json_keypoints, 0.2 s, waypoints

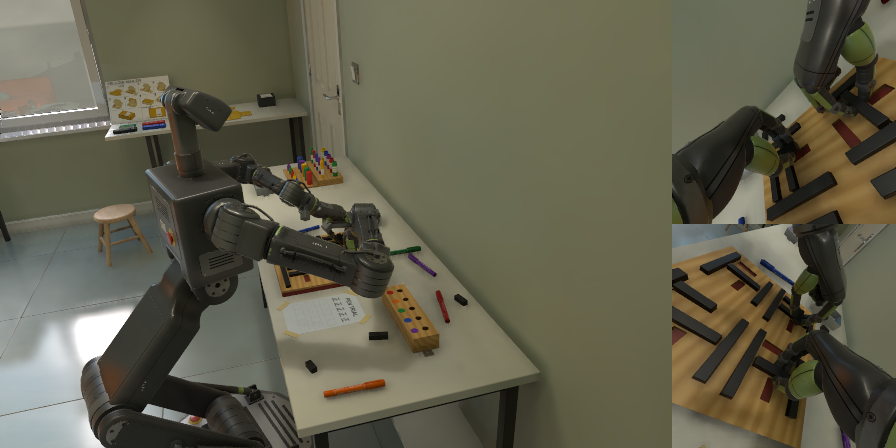R 441 -60 35, 0 2 -100, 34 94 2, 10, tips 16 33 125, 24 58 126, 6 59 125, -10 43 56, -22 42 51. L 471 61 60, 23 6 -97, -91 36 -19, 10, tips 15 -33 124, 24 -58 125, 7 -58 125, -10 -42 56, -22 -42 51. Base. Camera -311 -1300 832, 45 79 -42, 85 -52 -7
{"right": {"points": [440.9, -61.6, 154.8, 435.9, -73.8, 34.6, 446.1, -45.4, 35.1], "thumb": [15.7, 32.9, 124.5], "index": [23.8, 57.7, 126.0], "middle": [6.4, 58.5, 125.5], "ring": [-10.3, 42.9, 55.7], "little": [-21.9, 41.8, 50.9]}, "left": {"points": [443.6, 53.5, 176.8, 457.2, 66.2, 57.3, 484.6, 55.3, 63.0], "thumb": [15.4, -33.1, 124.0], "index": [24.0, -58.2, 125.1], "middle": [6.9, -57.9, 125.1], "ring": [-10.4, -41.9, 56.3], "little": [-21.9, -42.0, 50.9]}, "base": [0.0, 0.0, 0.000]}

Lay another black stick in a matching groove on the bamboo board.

{"right": {"points": [441.1, -61.1, 155.3, 435.9, -74.1, 35.0, 446.6, -44.2, 35.6], "thumb": [15.7, 30.9, 124.5], "index": [23.8, 60.3, 125.9], "middle": [6.5, 60.5, 125.5], "ring": [-10.5, 43.2, 55.5], "little": [-21.5, 41.8, 50.8]}, "left": {"points": [443.9, 54.1, 176.7, 461.9, 64.7, 58.1, 480.2, 57.4, 61.9], "thumb": [17.1, -49.0, 118.5], "index": [22.6, -50.8, 122.6], "middle": [5.8, -49.8, 121.3], "ring": [-10.6, -42.1, 56.2], "little": [-21.5, -42.0, 50.8]}, "base": [0.2, -0.4, 0.001]}
